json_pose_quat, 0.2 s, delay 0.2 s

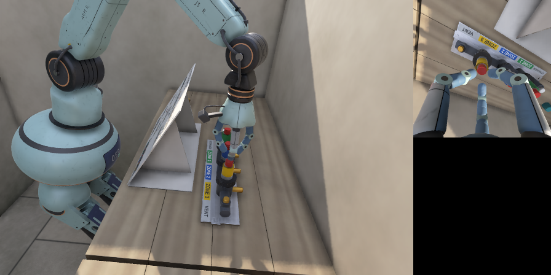R 444 -189 159, 0 0 -100, 5 100 0, 26, tips 0 -21 146, 18 10 146, -18 10 147. Base. Camera 370 -713 521, 1 85 -53, 100 4 8
{"arm": {"position": [0.444, -0.189, 0.159], "rotation": [0.001, 0.027, 1.000, 0.001], "gripper": 0.026, "thumb": [0.000, -0.021, 0.146], "index": [0.018, 0.010, 0.146], "middle": [-0.018, 0.010, 0.147]}, "base": [0.000, 0.000, 0.000]}

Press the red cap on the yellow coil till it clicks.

{"arm": {"position": [0.444, -0.189, 0.153], "gripper": 0.014, "thumb": [0.000, -0.016, 0.146], "index": [0.013, 0.008, 0.146], "middle": [-0.012, 0.007, 0.147]}}
